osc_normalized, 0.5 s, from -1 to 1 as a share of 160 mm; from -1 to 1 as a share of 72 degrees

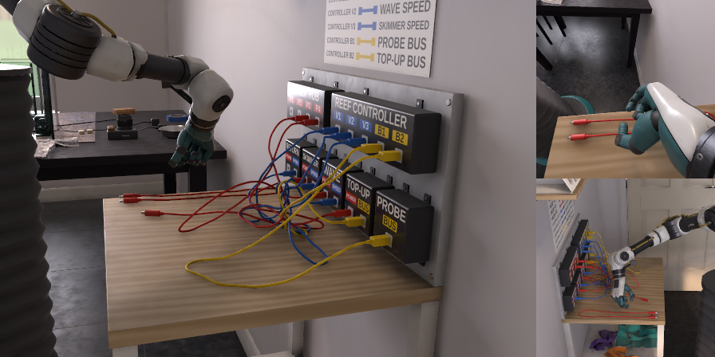R 307 -397 70, -39 32 -87, 84 50 -19, 12, tips 17 28 107, 17 66 108, 6 44 74, -10 40 66, -21 39 60. Base. Camera -513 -1307 373, 76 59 -26, 62 -79 1

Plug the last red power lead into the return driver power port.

[-0.316, 0.101, -0.111, 0.091, -0.085, 0.263, 0.73, 0.000, 0.000, 0.000, 0.000, 0.000, 0.000, 0.000, 0.000, 0.000, 0.000, 0.000, 0.000, 0.000, 0.000, 0.000, 0.000, 0.000, 0.000]
